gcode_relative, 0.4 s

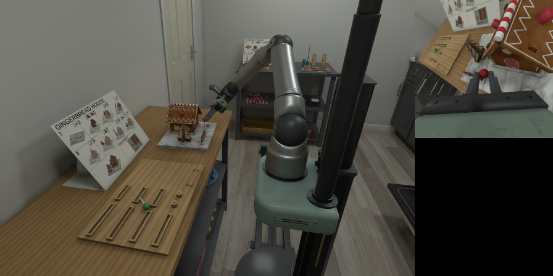R 418 -341 100, 52 62 -58, 47 -78 -41, 21. Base. Camera 141 827 620, 20 -86 -47, -98 -22 -2

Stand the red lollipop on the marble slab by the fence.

G91 G1 X0.1 Y0.1 Z-13.0 A0.0 B0.0 C0.0 S0.0
